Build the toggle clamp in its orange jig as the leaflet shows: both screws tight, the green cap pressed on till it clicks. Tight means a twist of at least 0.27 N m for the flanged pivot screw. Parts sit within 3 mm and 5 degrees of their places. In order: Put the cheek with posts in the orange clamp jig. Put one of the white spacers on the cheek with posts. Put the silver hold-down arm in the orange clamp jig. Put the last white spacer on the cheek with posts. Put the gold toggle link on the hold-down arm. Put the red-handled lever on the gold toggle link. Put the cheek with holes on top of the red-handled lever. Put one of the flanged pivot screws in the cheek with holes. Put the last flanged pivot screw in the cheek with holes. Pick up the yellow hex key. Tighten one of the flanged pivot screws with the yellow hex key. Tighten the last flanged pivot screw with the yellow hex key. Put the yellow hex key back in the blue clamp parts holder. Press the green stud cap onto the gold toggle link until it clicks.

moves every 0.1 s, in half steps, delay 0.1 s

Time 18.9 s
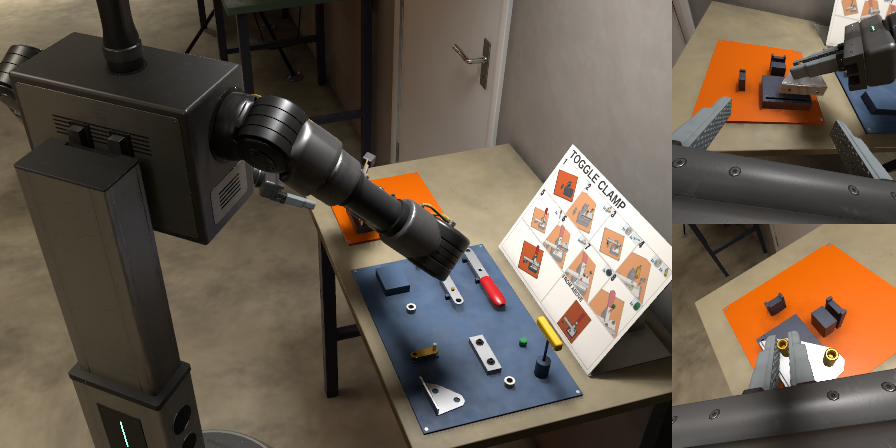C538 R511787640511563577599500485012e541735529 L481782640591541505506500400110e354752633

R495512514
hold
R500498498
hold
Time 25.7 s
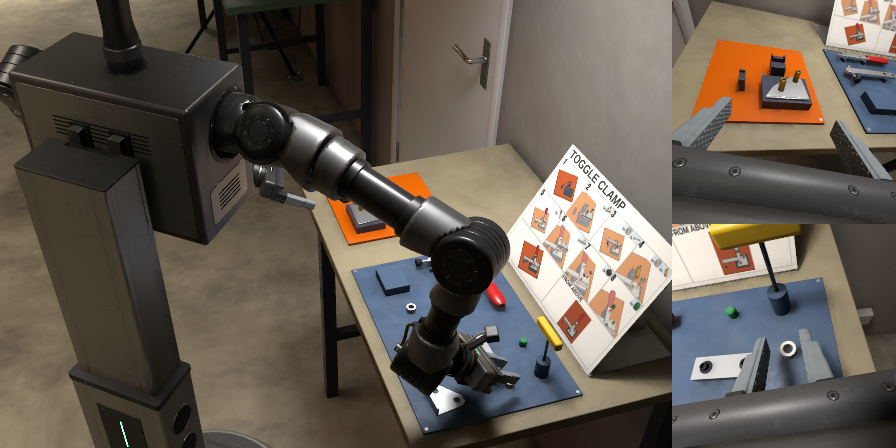C538 R578795505575559530537500407034e547697478 L481781639591541505506500400110e354752633

R502510500
R506520502
R508526503
R508528505500500502500
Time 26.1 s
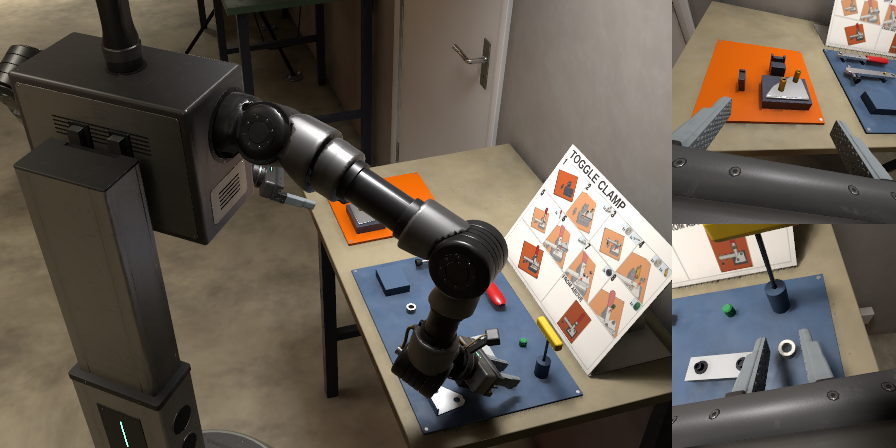C538 R579798506575559530537500407034e547699478 L481781639591541505506500400110e354752633

R506524502
R506518502
hold
hold
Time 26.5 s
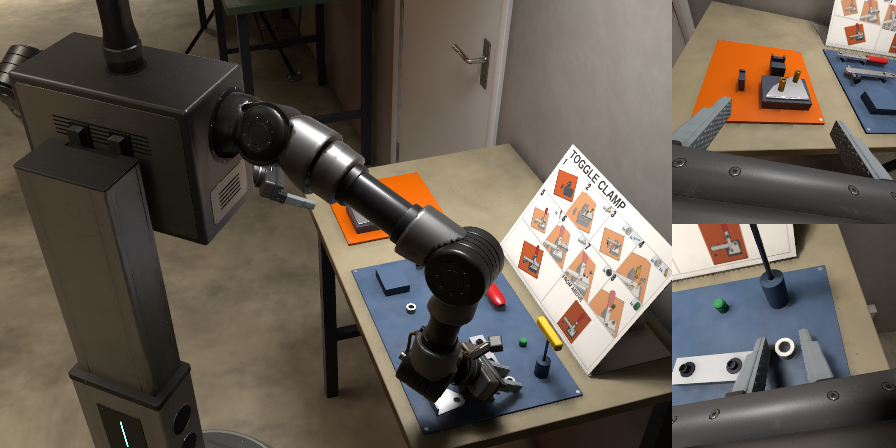C538 R581802506575559530537500407034e545702478 L481781639591541505506500400110e354752633

R500500500
R500500500500502500476
hold
R498500500500500500500
hold
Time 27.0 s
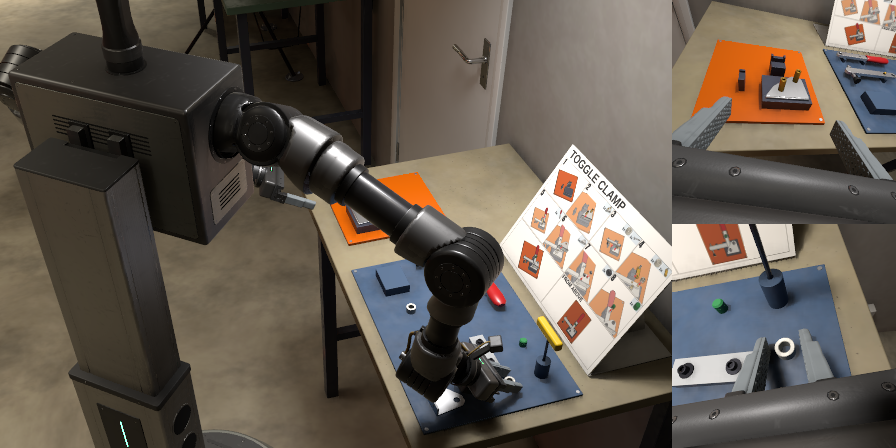C538 R581803506575559529536500407030e545702478 L481781639591541505506500400110e354752633

hold
R500500500
R500492502
R498478506500498500500
R490468521500494500500
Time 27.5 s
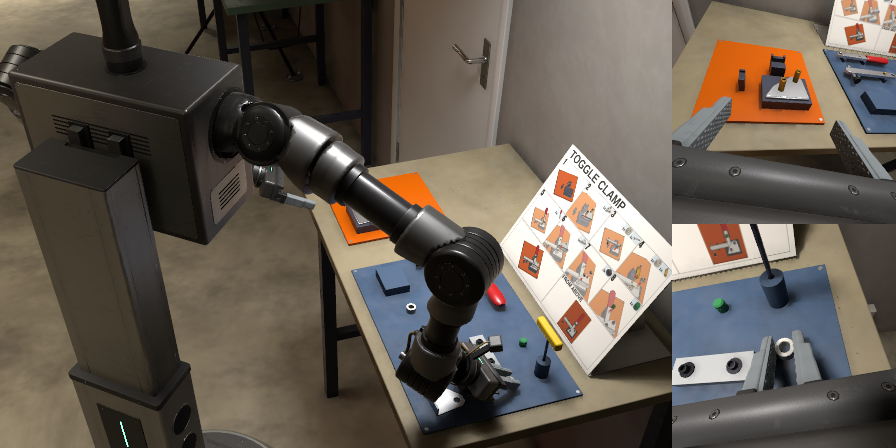C538 R581802506575559529536500407020e545702478 L481781639591541505506500400110e354752633

R479466545500488500500
R467466568500484500500
R458468587500480500500
R453474599500478500500
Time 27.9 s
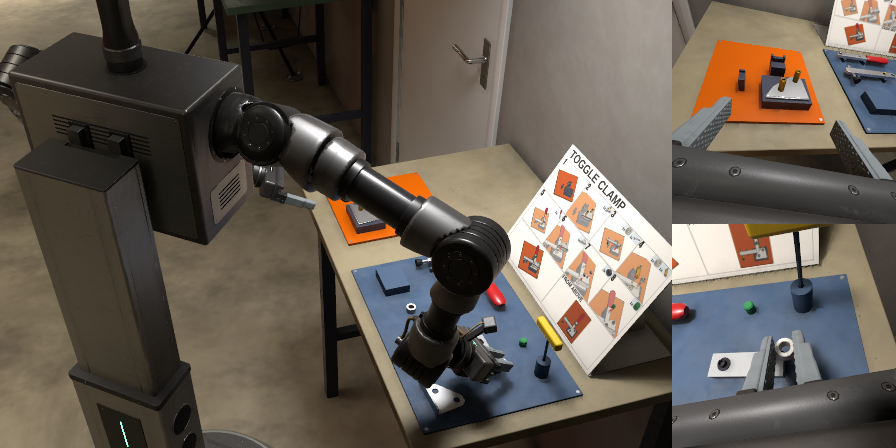C538 R576795515572560534543500410020e548697480 L481781639591541505506500400110e354752633

R451476603502478500500
R449480603502478500500
R448482605502476500500e499524514
R449484603500476500500e499528518
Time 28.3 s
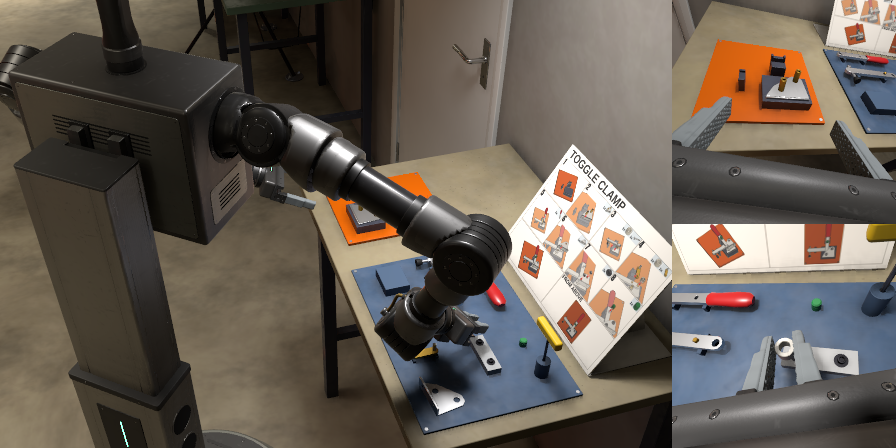C538 R566790536566560545556500417020e548700481 L481781639591541505506500400110e354752633

R448484605500476500500
R446486604502478500500
R447488602502478500500
R446488604500476500500
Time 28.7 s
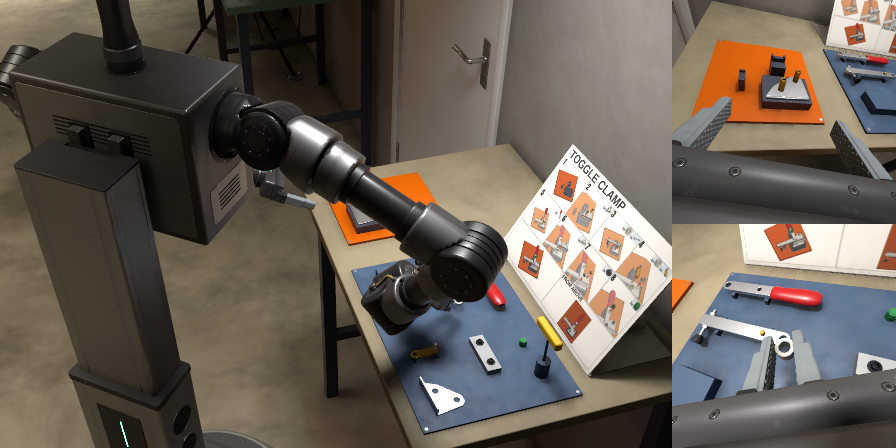C538 R555787558558559555569499428020e548706485 L481781639591541505506500400110e354752633

R446488604500476502500
R446490604500478502500
R447492602500478500500
R447492602500478500500
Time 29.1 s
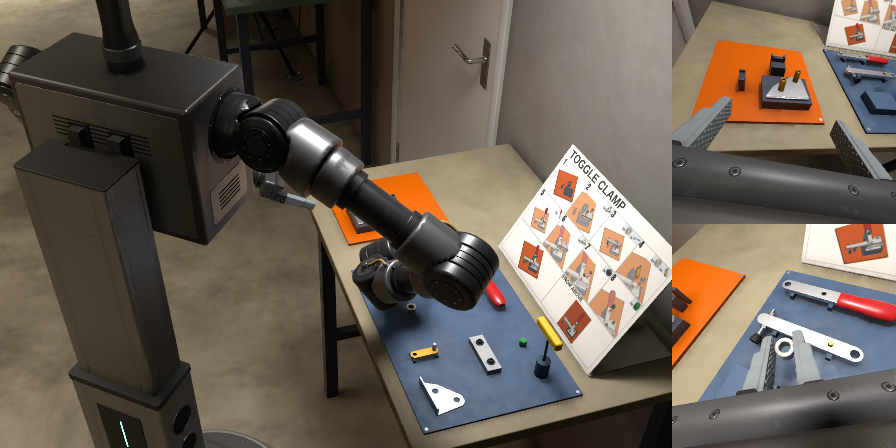C538 R544785579549560564580500440020e546716490 L481781639591541505506500400110e354752633

R447492602502476500500
R447494600500476502500
R447496602500478502500e501530566
R447496600500478502500
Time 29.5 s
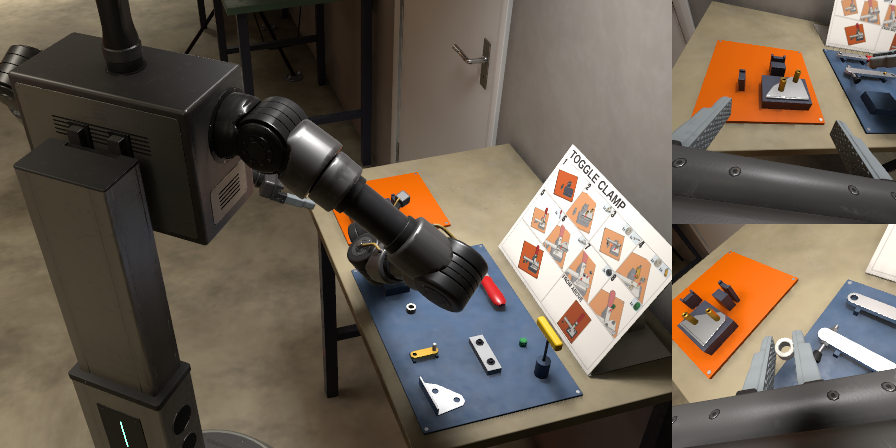C538 R533783601537559571589499454020e544726500 L481781639591541505506500400110e354752633

R447498600500478500500
R447502600500478500500
R445504602500478502500
R449506595500478502500
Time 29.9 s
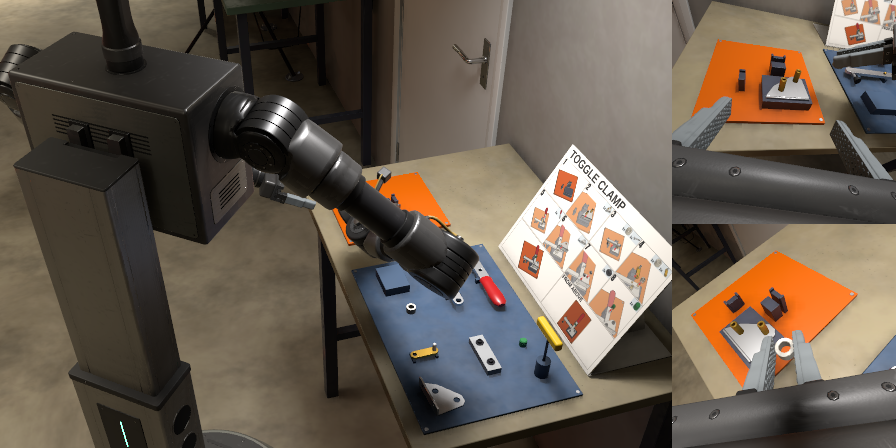C538 R522783623526559577595499468020e542733515 L481782639591541505506500400110e354752633

R454510585500480502500
R463516568500484500500
R477520542498488500500
R488516521
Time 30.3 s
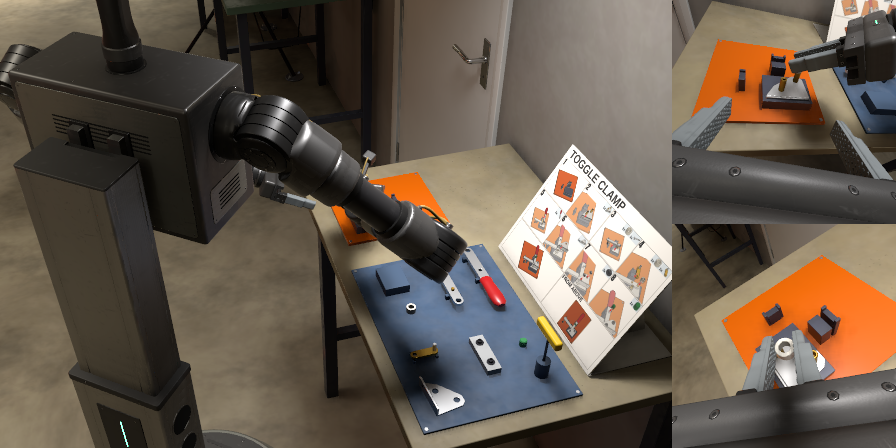C538 R512785641515559579598500482020e540737530 L481782640591541505506500400110e354752633

R495508508500496502500
hold
R500500498500500500500
hold
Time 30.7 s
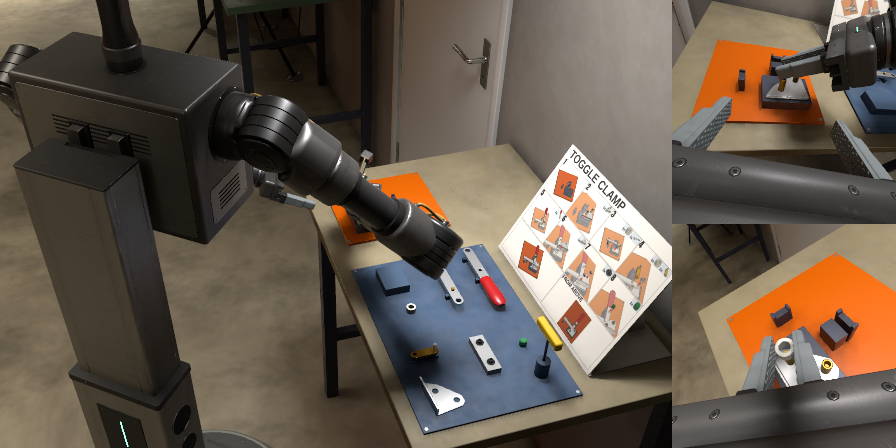C538 R510787644512559580599500485020e539738533 L481781639591541505506500400110e354752633

hold
R498504500
R498510498
R498512498
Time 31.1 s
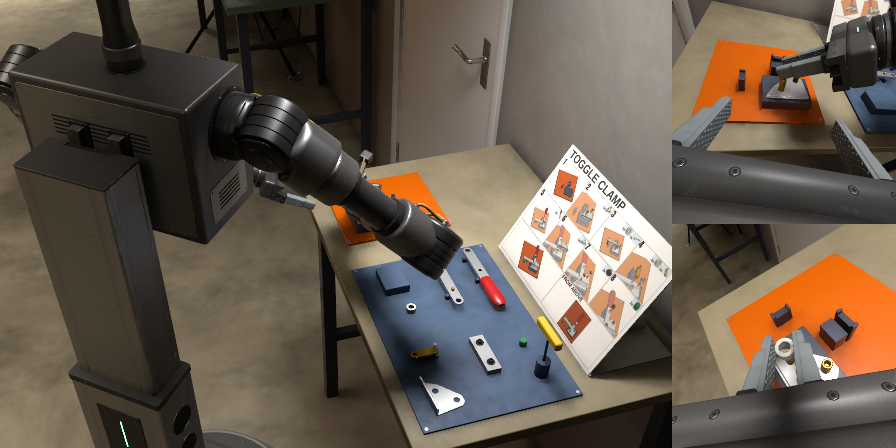C538 R510787644512560579599500485020e539738533 L481781639591541505506500400110e354752633

R498512498
R500514500
R500518500
R500518500
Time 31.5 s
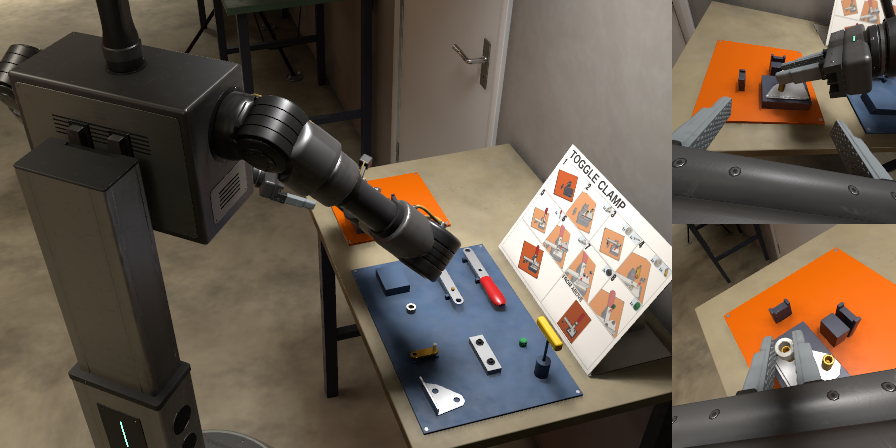C538 R510790644512560579599500485020e538739533 L481781639591541505506500400110e354752633

R500520500
R500520500
R500518500
R500510500
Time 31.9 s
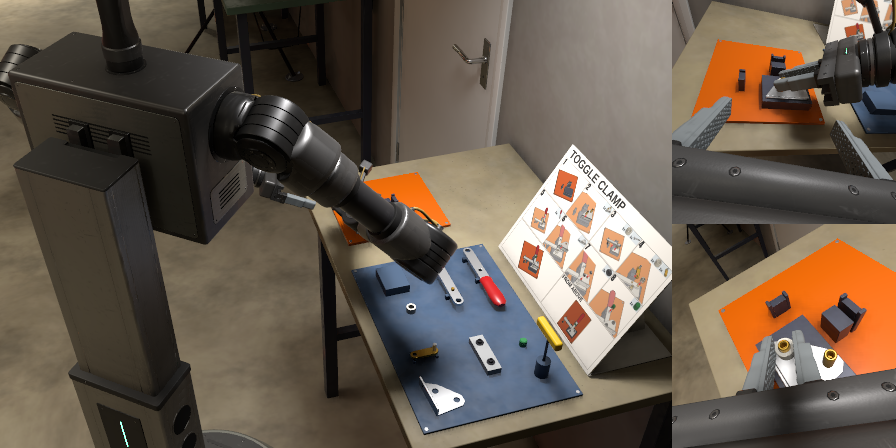C538 R510794644512560579599500485020e536740533 L481781639591541505506500400110e354752633

hold
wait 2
R500500500500500500514
R500500500500500500509
hold
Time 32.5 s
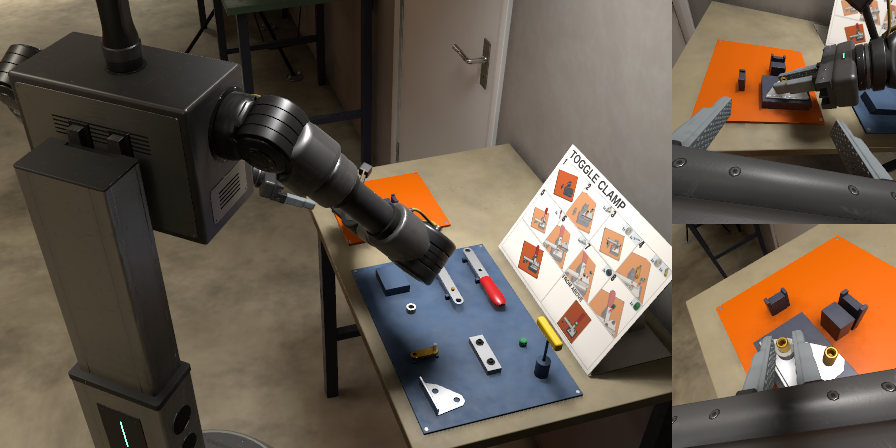C538 R510795644512559580599500485020e535741533 L481781639591541505506500400110e354752633

hold
R498498498
R498484494
R499468484500498500500
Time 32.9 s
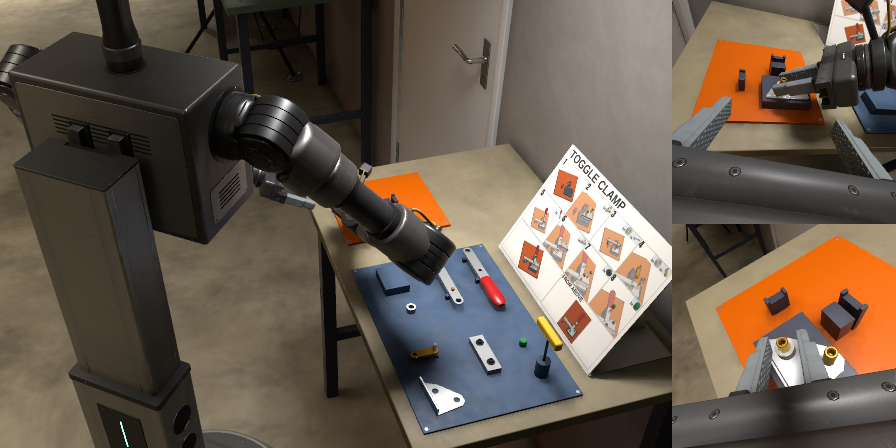C538 R510795644512559580599500485029e535741533 L481781639591541505506500400110e354752633

R510460467500494500500
R526462448498490500500
R543470429496488500500
R556478416494486500505
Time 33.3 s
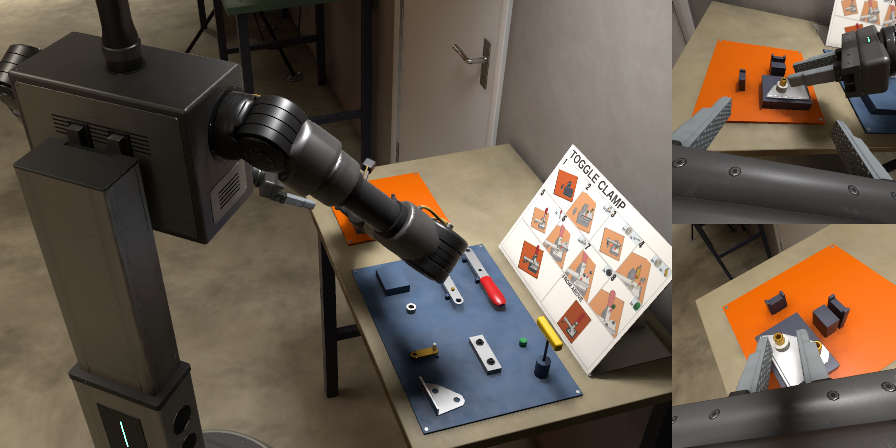C538 R512788637509560580599500489029e542735527 L481781640591541505506500400110e354752633

R563486408494482502500
R565490406496482502500
R567496409496482500500
R567500409496484500500
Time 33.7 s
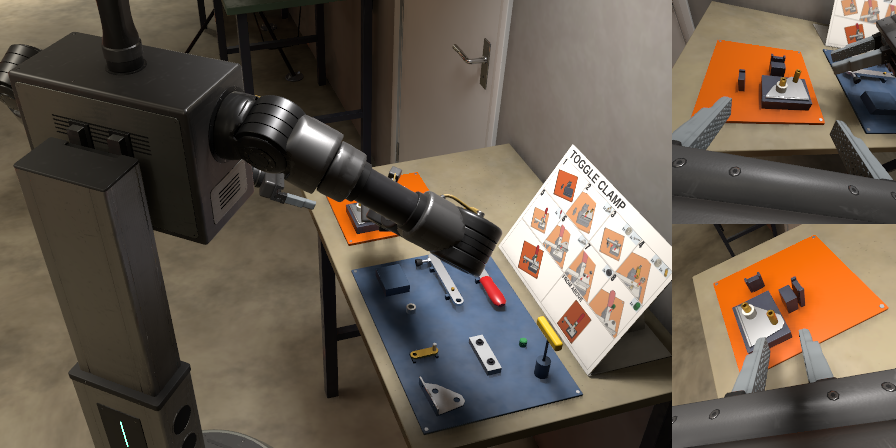C538 R525785618500563578600500500034e553716511 L481781639591541505506500400110e354752633

R567504411494484500500
R569508411494484500500
R571512411494482500500
R568518413496482500500
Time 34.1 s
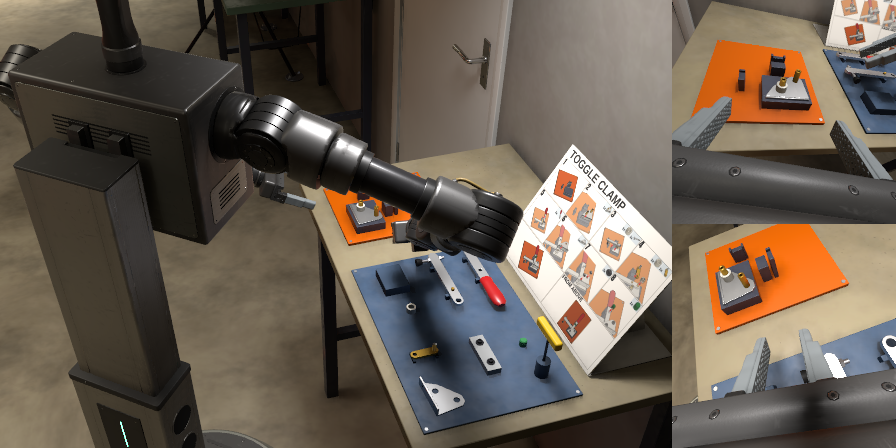C538 R539785599491566575599500512034e557699500 L481781639591541505506500400110e354752633

R562524422496484500500
R555528434496488500500
R537530459496490500500
R522530477
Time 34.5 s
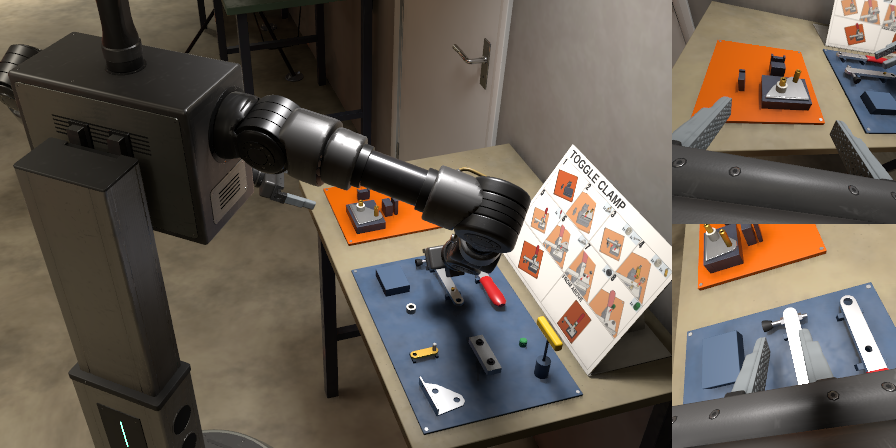C538 R552790583483568572597500523034e558691496 L481781639591541505506500400110e354752633

R507518492498496498500
hold
R498500502500500500500
hold
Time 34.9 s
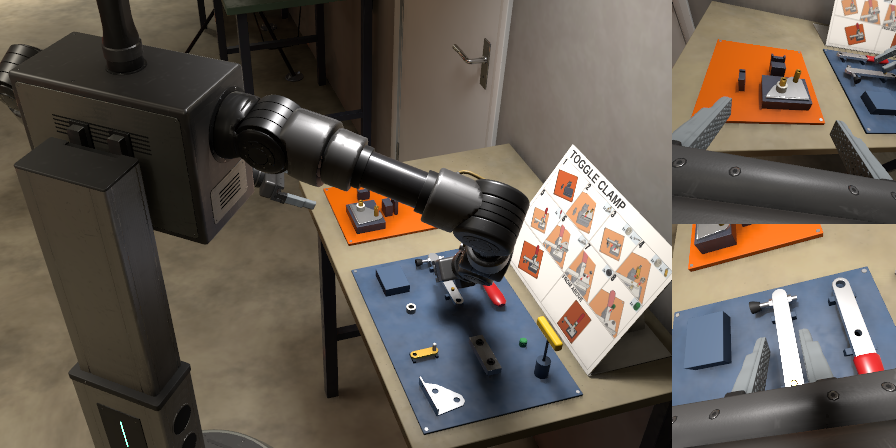C538 R555794580481569570596500527034e557693496 L481782639591541505506500400110e354752633

R500502502
R500516506
R499530512
R499534514
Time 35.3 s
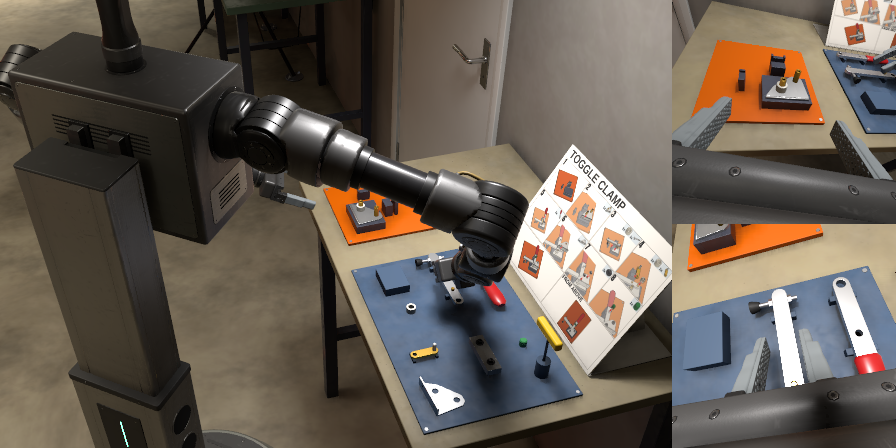C538 R555795580481569570596500527034e557694497 L481781639591541505506500400110e354752633

R497528512
R498516506
hold
hold
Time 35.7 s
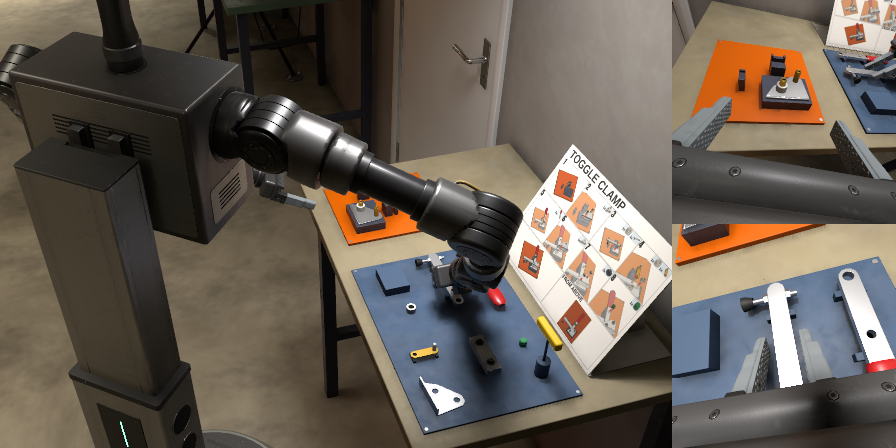C538 R555801583481569570596500527034e556701499 L481782639591541505506500400110e354752633

R500500500500500500476
hold
hold
hold
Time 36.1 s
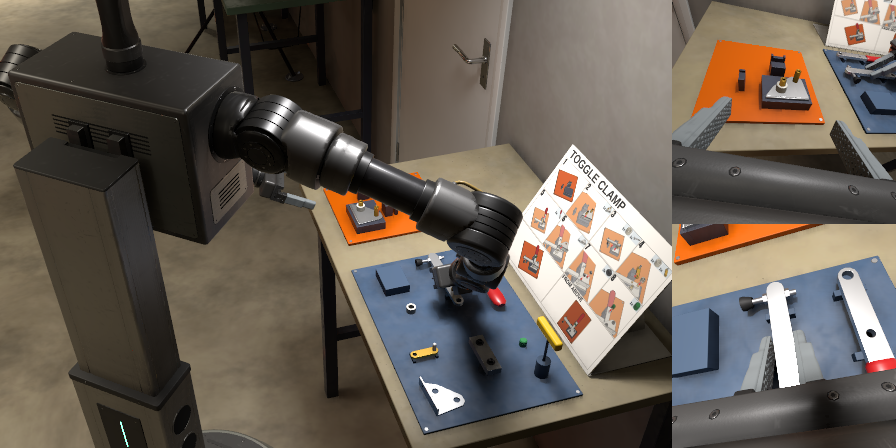C538 R555801583481569570596500527022e556701499 L481781639591541505506500400110e354752633

R500496500
R498482504
R495466510
R484456529
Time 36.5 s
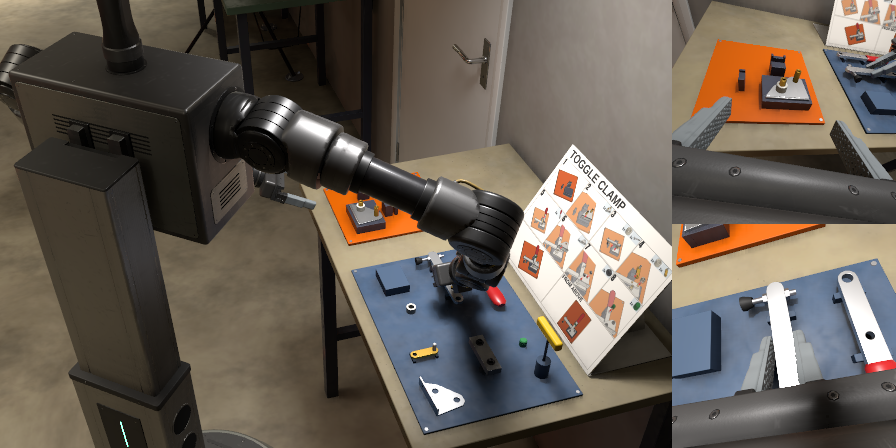C538 R555799583481569570596500526022e556700499 L481782639591541505506500400110e354752633

R471456548
R461458571
R456464583
R449470591
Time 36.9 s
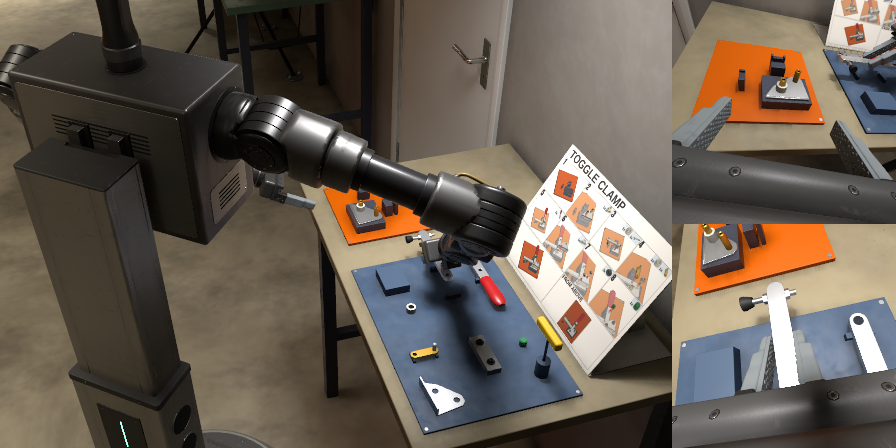C538 R548791595481569570596500526022e557697500 L481781639591541505506500400110e354752633

R449474591e503534546
R447476592502500502500e500538556
R449478593
R447482592
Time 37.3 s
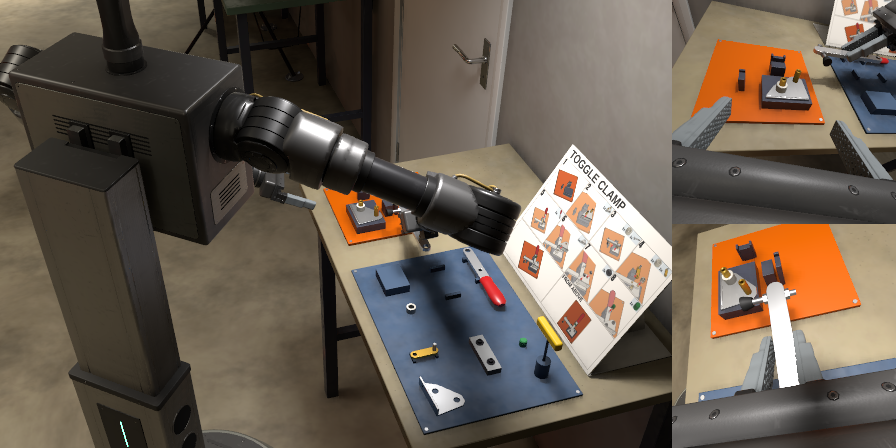C538 R538786614480569570596501526022e558705510 L481781639591541505506500400110e354752633

R447486592
R449488595
R449492595
R447496592
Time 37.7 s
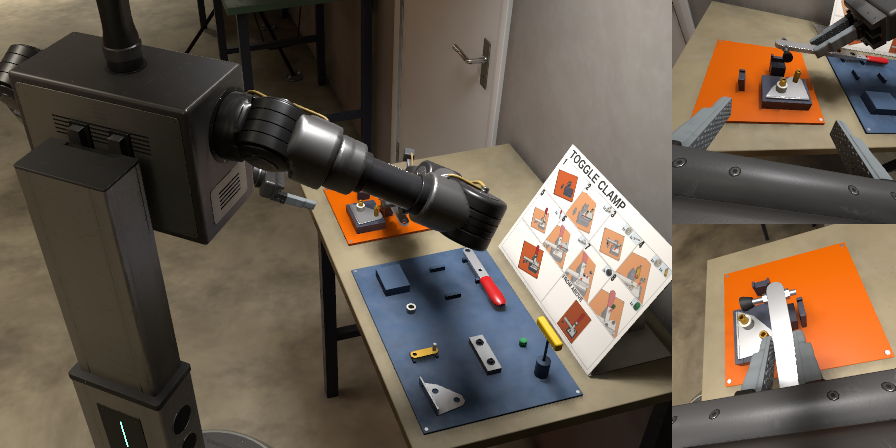C538 R527784634480568570596501527022e555714525 L481781639591541505506500400110e354752633

R447500590
R454506581
R461512567
R473518546
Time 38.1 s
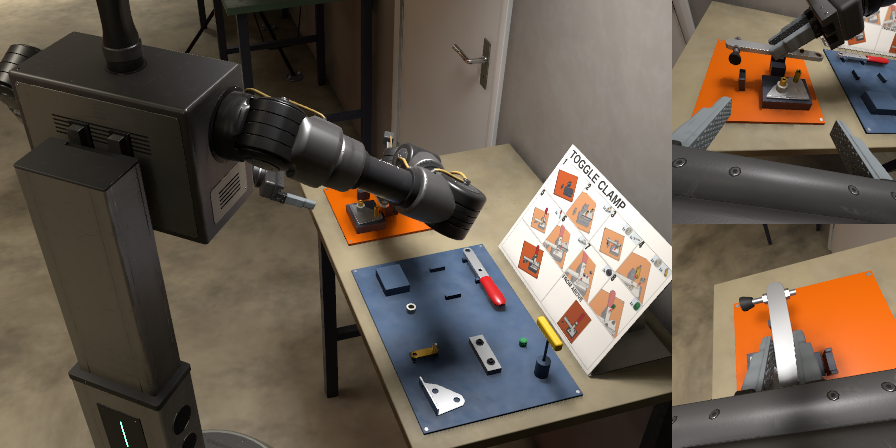C538 R517785652480569570596501527022e550722543 L481782640591541505506500400110e354752633

R484520527
R495512510
hold
R500498498
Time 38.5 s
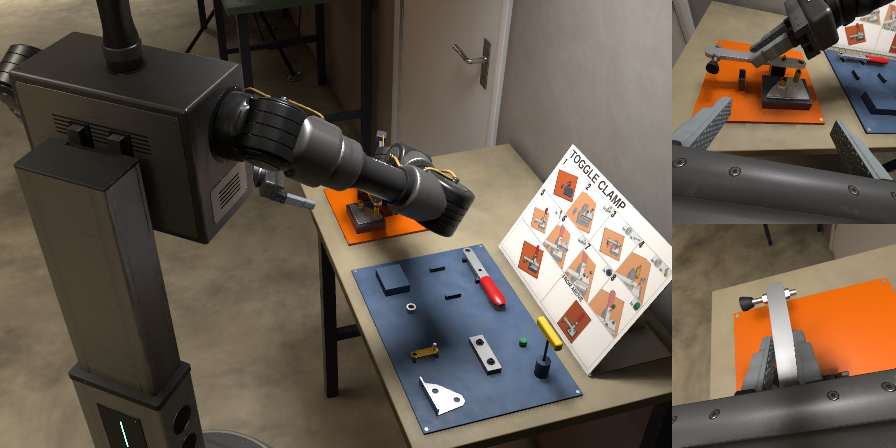C538 R514788657480569570596501526022e546726550 L481782640591541505506500400110e354752633

hold
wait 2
R498498498
hold
hold
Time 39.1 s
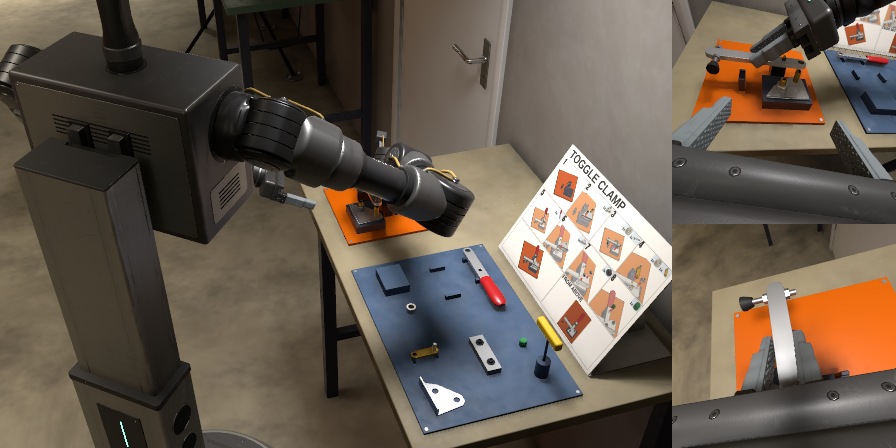C538 R514788657480568570596501527022e546726550 L481782640591541505506500400110e354752633

hold
R496504500500500498500
R496510500
R496512498
R498510498
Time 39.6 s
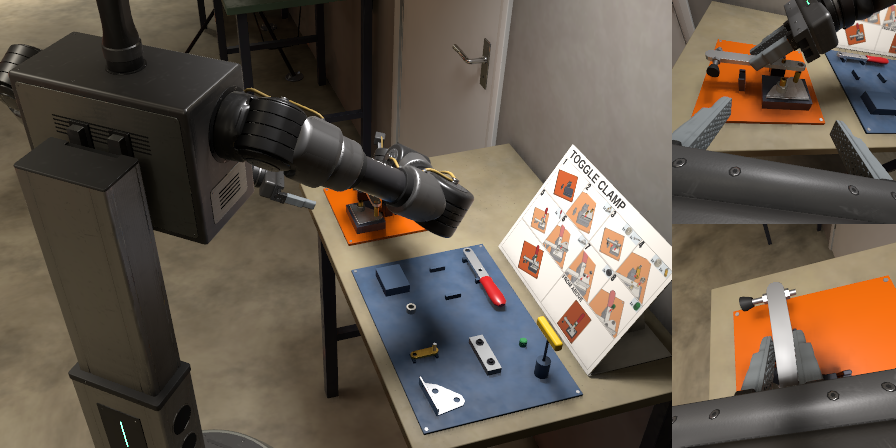C538 R513789657481569570596500527022e545726550 L481782639591541505506500400110e354752633

R498512498
R500516500
R500518500
R500520500
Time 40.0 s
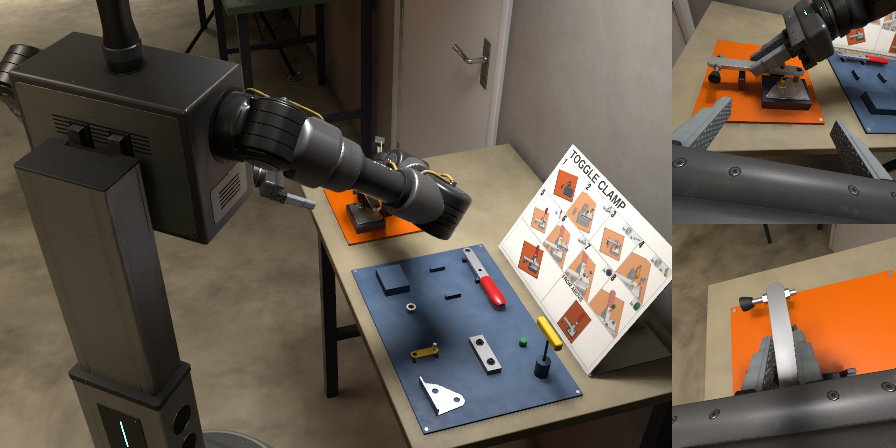C538 R513793657481569570596500527022e544728550 L481781639591541505506500400110e354752633

R500520498
R500518498
hold
hold
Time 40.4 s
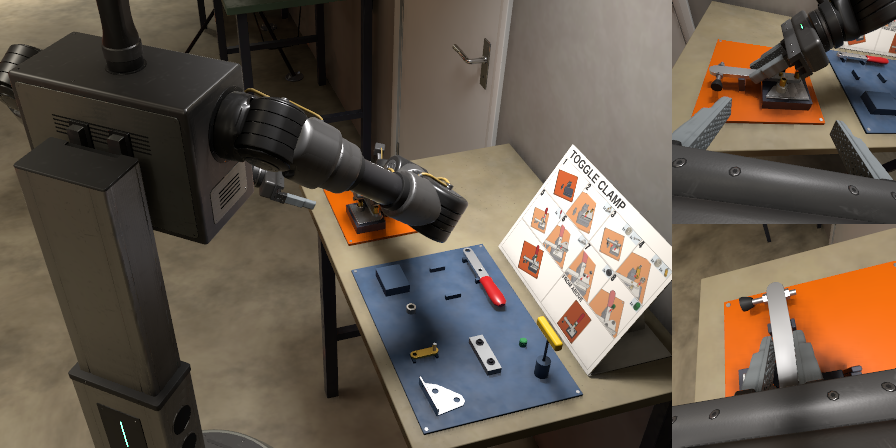C538 R513797657481569570596500526022e542730550 L481782639591541505506500400110e354752633

R500500500
hold
R500500500498500500515
R500500500498500500509
hold
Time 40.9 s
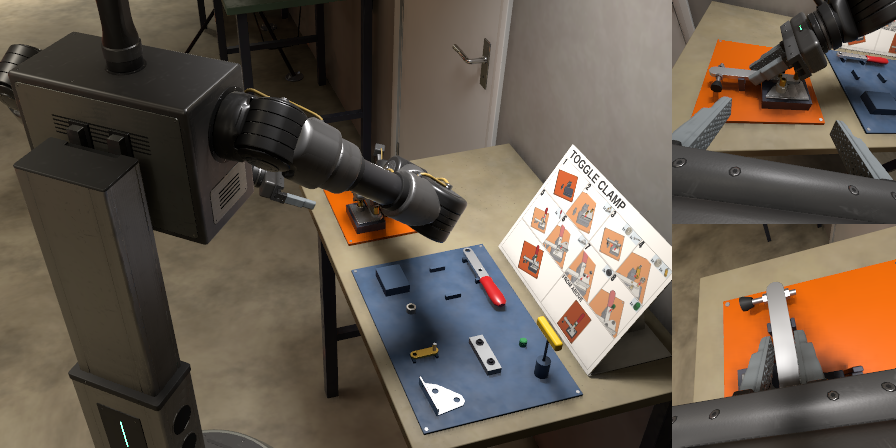C538 R513797657481569570596500527031e542730550 L481781639591541505506500400110e354752633

hold
hold
hold
R500498498
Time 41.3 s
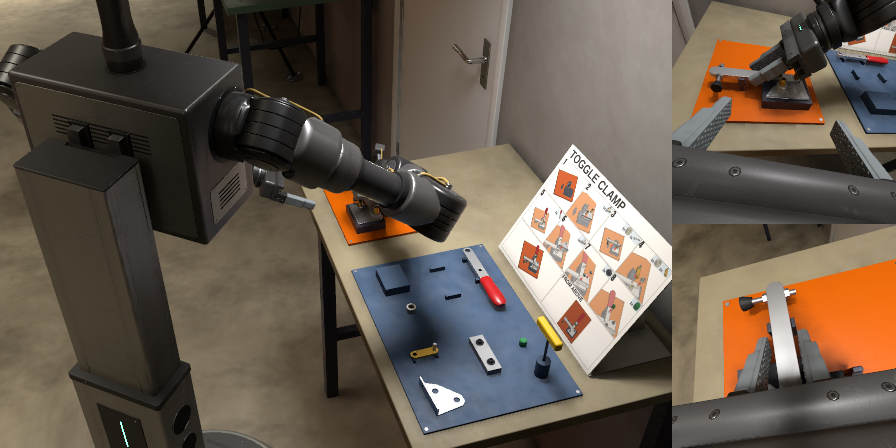C538 R513797657481569570596500527031e542730551 L481781639591541505506500400110e354752633

R500484494
R503466484502502500500
R506452466502508500500
R512448445502512500500
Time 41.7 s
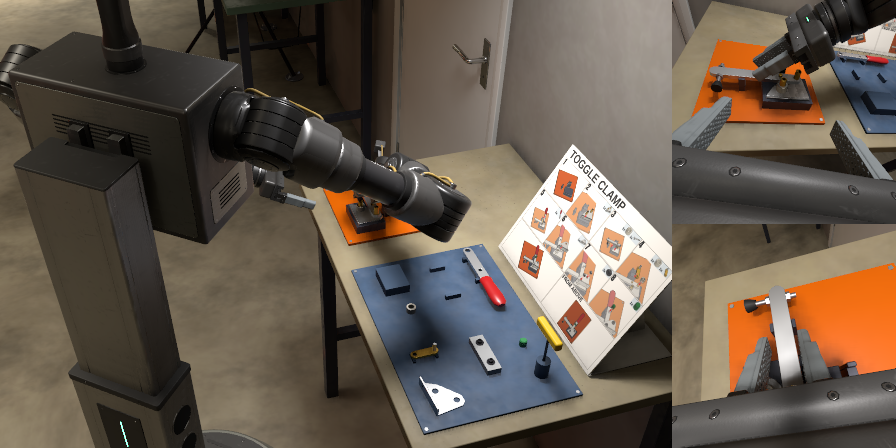C538 R514793655482569570597500525031e544728549 L481782640591541505506500400110e354752633

R516454421502516500500
R519464403502518500503
R520476395502518500500
R522484389502518500500
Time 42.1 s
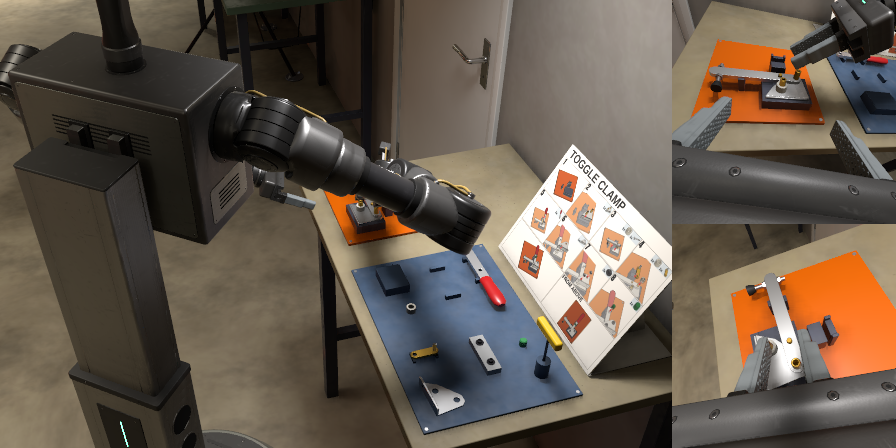C538 R517784637491568573599499513031e550723533 L481782639591541505506500400110e354752633

R520492389502518500500
R520498389504520500500
R520504387504520500500
R520506387502520500500
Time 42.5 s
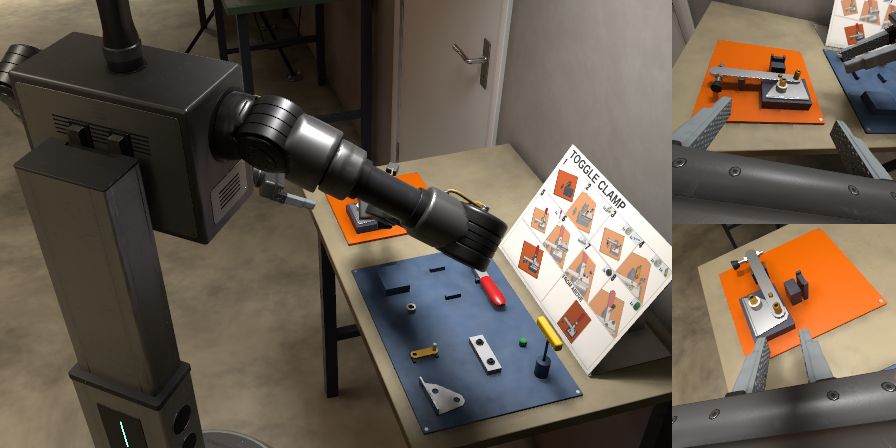C538 R522782614501567575600499500034e553715512 L481782639591541505506500400110e354752633

R522508387502520500500
R522512387504520500500
R522516387504518498500
R524520389502518498500
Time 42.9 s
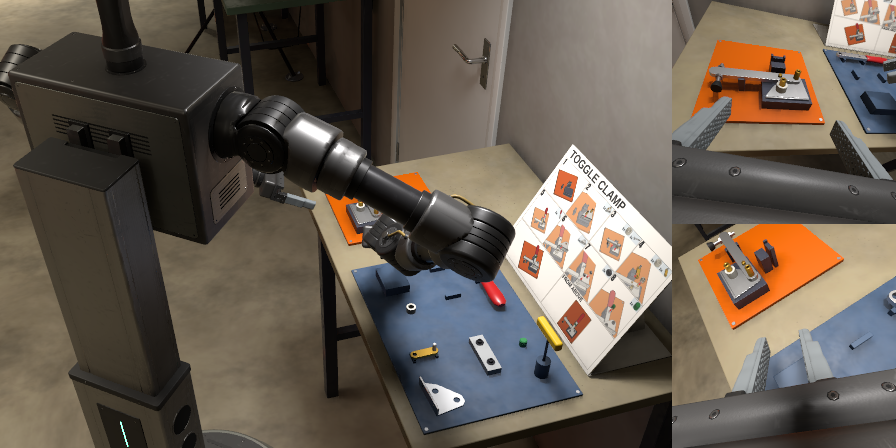C538 R526784590511565575599500486034e553706496 L481781639591541505506500400110e354752633

R524524389502520498500
R524528391502520498500
R521532399502518498500e488502477
R520534415502516498500
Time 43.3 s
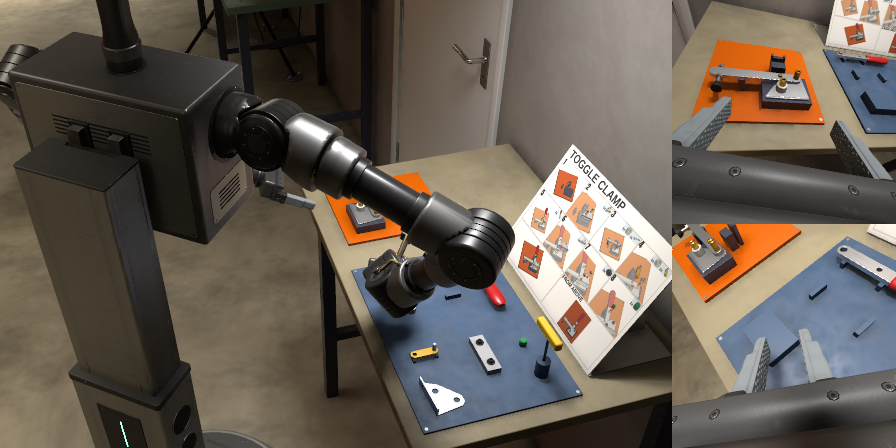C538 R531788568521564574596500473034e551701487 L481781639591541505506500400110e354752633

R516534447502512498500
R510532471502510498500
R505520488
hold
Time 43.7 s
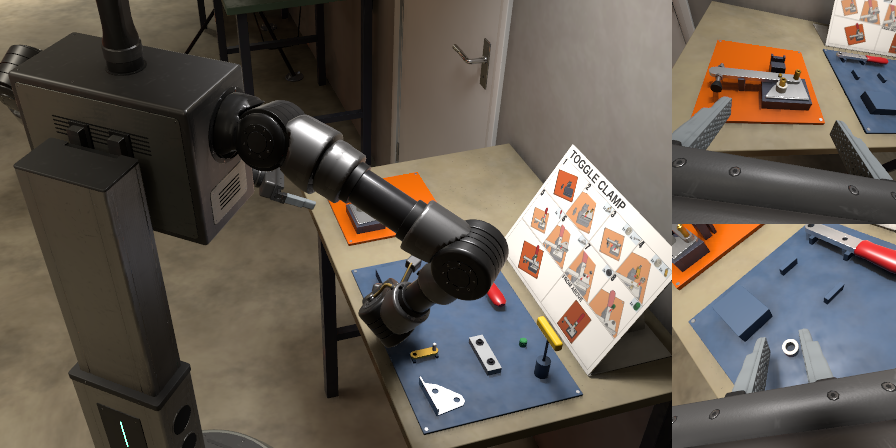C538 R534795557527563573594500465034e548704484 L481781639591541505506500400110e354752633

R500502500
hold
R500502500
R502510504
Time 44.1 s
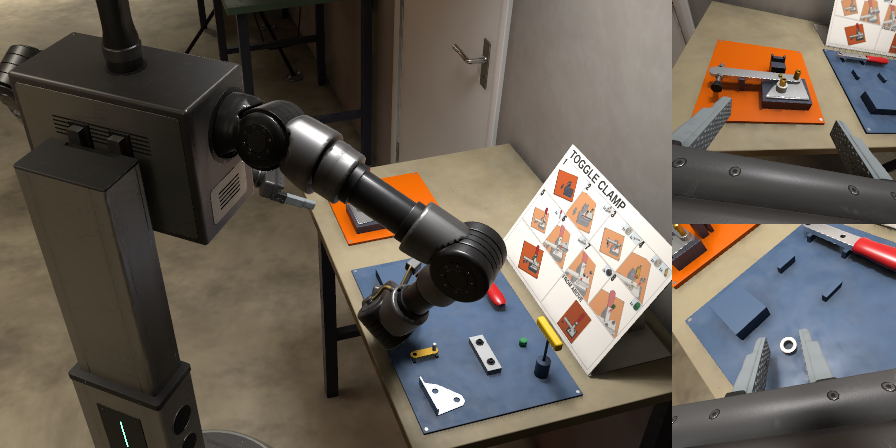C538 R534796557528563573594500465034e548705484 L481781639591541505506500400110e354752633

R505518508
R505524510498500502500
R505526508
R503524508
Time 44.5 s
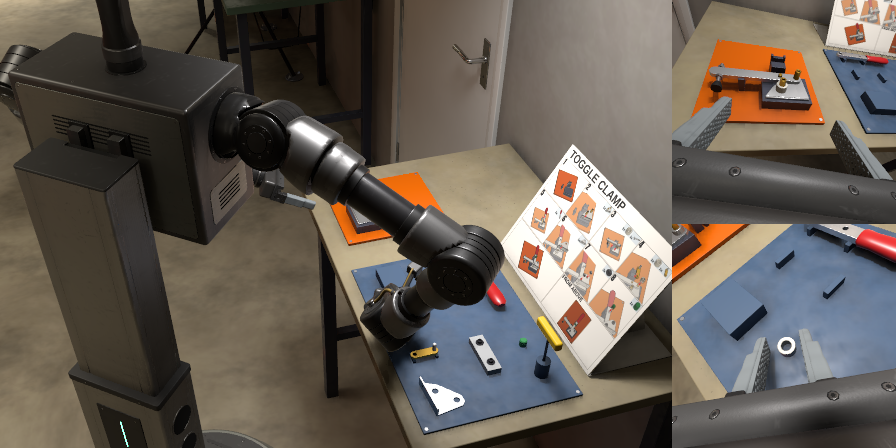C538 R535800559527564572594500465034e547707485 L481781639591541505506500400110e354752633

R502518506
R502508504
hold
R500500500
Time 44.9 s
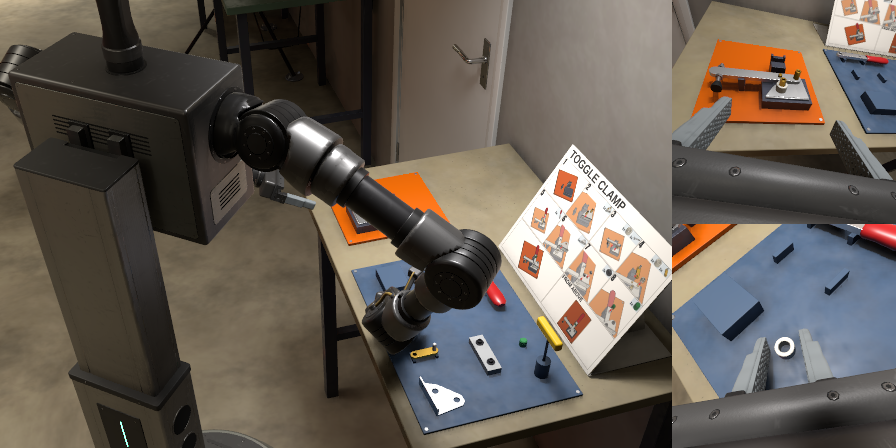C538 R535803560527564572594500465034e546710485 L481781639591541505506500400110e354752633

R500500500500500500476
hold
hold
hold
hold
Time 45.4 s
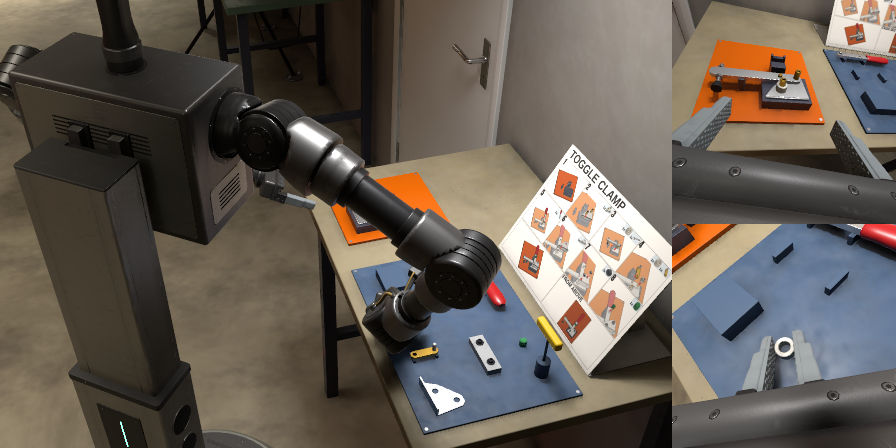C538 R536803560527564572594500465020e546710485 L481781639591541505506500400110e354752633

hold
R498496500
R498482504500498500500
R497466512500496500500
R493456538500492500500
